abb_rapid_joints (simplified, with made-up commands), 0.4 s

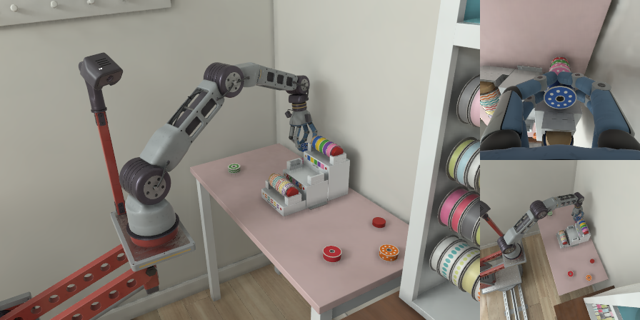R joints -14 49 63 -9 69 8, 993 132 146, 3 -15 -99, 99 16 0, 0, tips 18 -11 141, 18 4 139, -18 32 146, -18 -33 146. Torso joints 366. Base. Camera 84 -1174 856, 38 81 -44, 89 -45 -6
MoveAbsJ [-13.8,48.8,62.7,-9.5,69.4,8.0], v10, fine, tool0;
g_MoveTo 0.0;
Set_thumb [18.4,-11.2,141.5];
Set_index [18.4,4.2,139.1];
Set_middle [-18.4,32.5,146.5];
Set_ring [-18.4,-33.2,146.5];
Set_torso [366.1];
Set_base [0.0,0.0,0.0];

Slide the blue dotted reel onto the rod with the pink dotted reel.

MoveAbsJ [-13.8,50.7,64.9,-9.8,65.4,8.8], v100, fine, tool0;
g_MoveTo 0.5;
Set_thumb [18.4,-10.2,140.9];
Set_index [18.4,4.2,139.2];
Set_middle [-18.4,4.0,137.9];
Set_ring [-18.4,-4.7,138.1];
